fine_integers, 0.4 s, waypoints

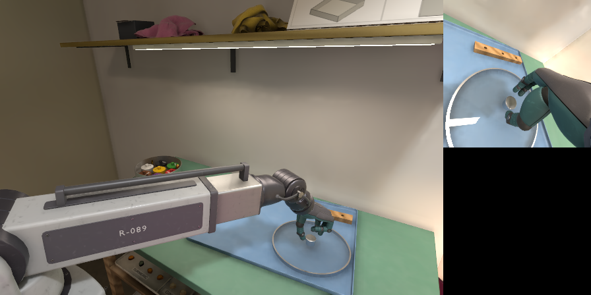R 522 -491 57, 1 -1 -100, 67 -74 1, 43, tips 15 19 122, 23 77 123, 7 77 123, -8 31 78, -18 32 70. Base. Camera -137 -440 586, 88 29 -38, 31 -95 -3
52203,-49119,5714,29241,11281,64,4333,1538,1862,12175,2329,7696,12305,671,7694,12271,-839,3123,7820,-1836,3212,7013,0,0,0

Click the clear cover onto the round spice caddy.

52347,-49037,3127,29240,11280,63,1366,1544,3416,12178,2332,6018,12212,671,6087,12274,-839,3117,7805,-1809,3231,7048,-2,4,1
